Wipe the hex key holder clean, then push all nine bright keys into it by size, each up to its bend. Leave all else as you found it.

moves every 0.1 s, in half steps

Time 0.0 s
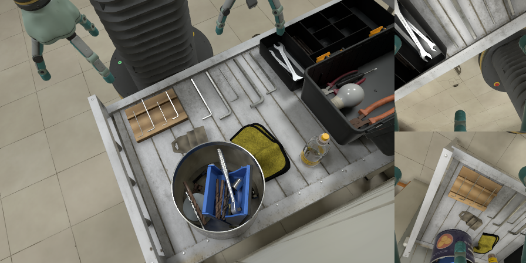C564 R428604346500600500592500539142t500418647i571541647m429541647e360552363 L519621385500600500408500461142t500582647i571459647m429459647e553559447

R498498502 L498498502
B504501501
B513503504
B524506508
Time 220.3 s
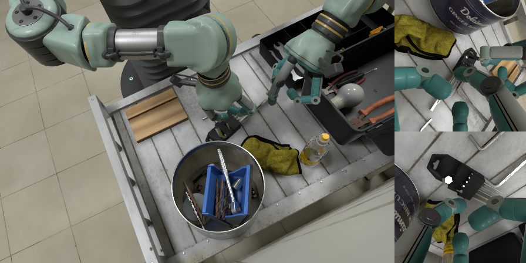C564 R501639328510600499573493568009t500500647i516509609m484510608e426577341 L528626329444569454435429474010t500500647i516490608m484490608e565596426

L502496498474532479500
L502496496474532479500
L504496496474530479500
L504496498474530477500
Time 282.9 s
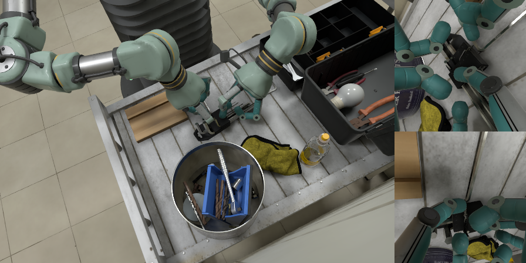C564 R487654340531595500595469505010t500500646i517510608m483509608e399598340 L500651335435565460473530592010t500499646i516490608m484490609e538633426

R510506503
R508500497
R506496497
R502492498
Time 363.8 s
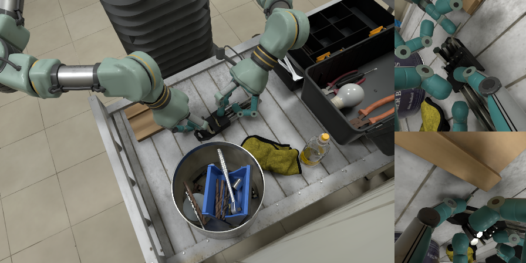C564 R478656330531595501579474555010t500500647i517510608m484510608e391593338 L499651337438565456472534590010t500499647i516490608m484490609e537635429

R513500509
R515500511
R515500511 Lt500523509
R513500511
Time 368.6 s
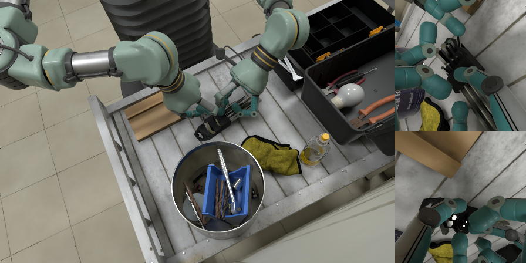C564 R483651338524597505580477555010t500500646i517510608m483509608e399590337 L499651337438565457472533590010t500500646i516490608m484490609e537635429

R494490505t500498501
R490494501
R487496491t500501500
R486504483 Lt500521509
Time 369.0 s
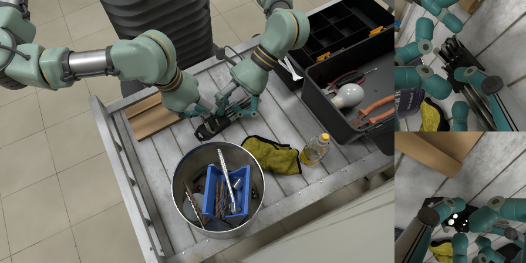C564 R482650337524597505580477555011t500499647i517510608m483509608e398589337 L499651337438565457472533590010t500500646i516490608m484490609e537635429

R488510477
R496516478
R506522479
R512522483
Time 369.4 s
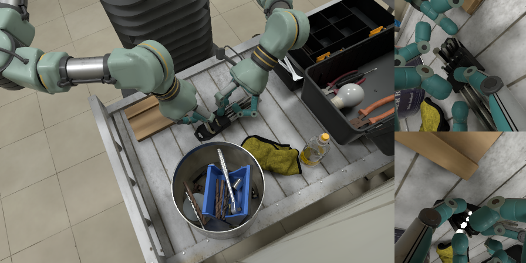C564 R481653333524597505580477555010t500500647i517510608m483509608e397590337 L499651337438565457472533590010t500499646i516490608m484490609e537635429

R513518487
R507510491
hold
hold
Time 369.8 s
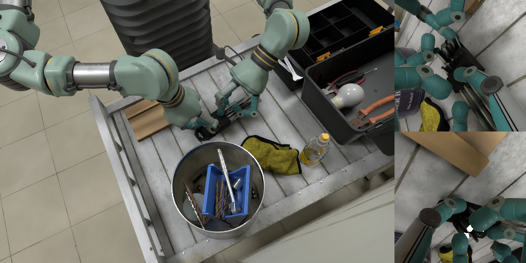C564 R483655331524597505580477555010t500500647i517510608m483509608e399592338 L499651337438565457472533590010t500499646i516490608m484490609e537635429

hold
R502500504
R505498506 Lt500521510
R509498509
R511498509m501501501 Lt500522509
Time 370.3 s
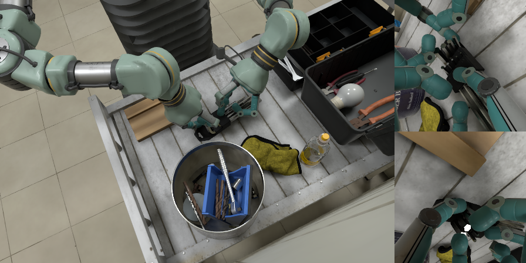C564 R484655332524597505580477555010t500500647i517510608m483509608e400592338 L499651338438565457472533590011t500498647i516490608m484490609e537635429

R511500509 Lt500523509
R509500507
R507500505 Lt500524509
Rt500501499
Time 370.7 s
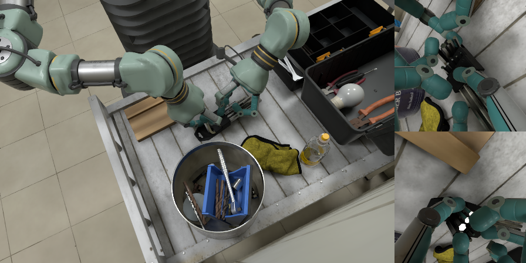C564 R485655333524597505580477555011t500498648i517510608m484510608e401592338 L499651337438565456472534590011t500498647i516490608m484490609e537635429

R494500497t500502498
R485498487t500503498 Lt500524509
R482498480t500503498
R487496473500500500500m499499500
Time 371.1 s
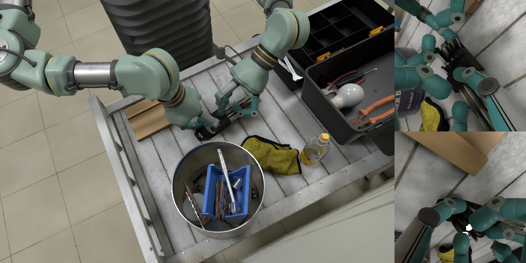C564 R483655331524597505580477555010t500501646i517510608m484510609e400592338 L499651337437565456472534590010t500499647i516490608m484490609e537635429

R501496468496492496500t500500501 Lt500525508
R511492465491486493500t500499501
R517494468489482489500 Lt500525508
R517494474489482489500 Lt500523508
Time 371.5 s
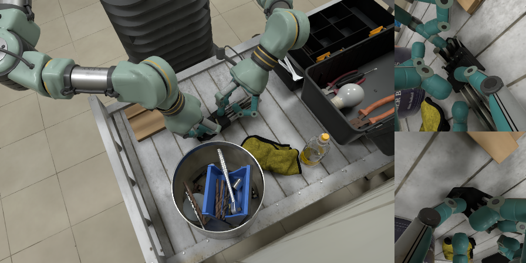C564 R485655325528596503575477562010t500500647i517510608m483510609e400591338 L499651337437565456472534590010t500500646i516490608m484490609e537635429

R515496486
R512496499496494496500
R511496507 Lt500522509
R511498509
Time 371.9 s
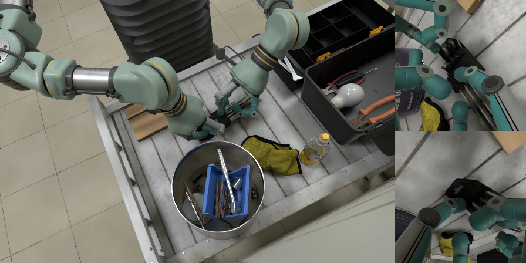C564 R487654324530595501571476566010t500500647i517510608m483510609e400591338 L499651337438565457472533590010t500500646i516490608m484490609e537635429

R511498509
R511500507
R507498505 Lt500521509
Rt500502499
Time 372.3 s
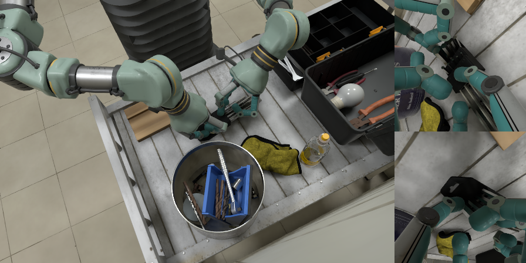C564 R488654325530595501572477566011t500497648i517510608m483510609e402591338 L499651337438565457472533590010t500500646i516490608m484490609e537635429

R498498500
R491498495t500504498
R485498489
R483498488t500504498
